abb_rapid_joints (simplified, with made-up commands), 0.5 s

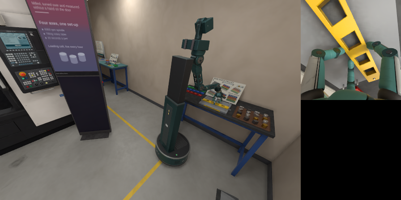R joints 9 17 79 -23 -64 -145, 517 -113 41, -4 -1 -100, -75 66 2, 52, tips 0 -26 149, 45 26 153, -22 13 149. Torso joints 845. Base. Camera -876 -827 775, 41 76 -50, 89 -45 4
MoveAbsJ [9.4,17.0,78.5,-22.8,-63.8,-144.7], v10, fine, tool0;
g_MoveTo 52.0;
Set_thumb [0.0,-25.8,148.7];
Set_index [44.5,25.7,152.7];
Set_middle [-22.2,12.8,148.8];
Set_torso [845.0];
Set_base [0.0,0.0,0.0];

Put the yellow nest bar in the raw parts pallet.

MoveAbsJ [9.4,16.9,77.6,-23.0,-62.9,-144.5], v10, fine, tool0;
g_MoveTo 37.4;
Set_thumb [0.0,-14.3,143.6];
Set_index [4.7,3.1,138.3];
Set_middle [-4.3,2.2,138.8];
